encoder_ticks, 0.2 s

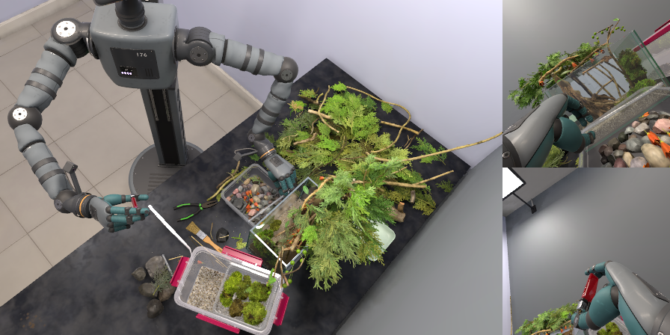R joints 78 22 -97 59 -140 -49 -79, 549 77 1129, -20 97 -9, 73 21 65, 69, tips 15 6 125, 24 101 125, 6 79 125, -10 42 59, -22 41 54. L joints 14 81 -78 102 -42 -71 150, 365 485 828, 54 34 -77, -60 -49 -63, 15, tips 15 -32 124, 24 -62 125, 6 -62 125, -10 -40 66, -21 -39 59. Torso joints 752. Camera 925 277 2042, -48 7 -88, -1 100 8
2940,2304,942,2718,453,1492,1147,69,15,6,125,24,101,125,6,79,125,-10,42,59,-22,41,54,2202,2971,1159,3207,1570,1236,3758,15,15,-32,124,24,-62,125,6,-62,125,-10,-40,66,-21,-39,59,752

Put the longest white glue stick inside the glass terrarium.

2940,2304,942,2718,453,1492,1147,54,15,12,125,24,98,126,6,76,125,-11,42,59,-21,40,54,2202,2971,1159,3207,1570,1235,3758,6,15,-37,124,24,-58,125,6,-57,125,-10,-41,65,-21,-39,59,752
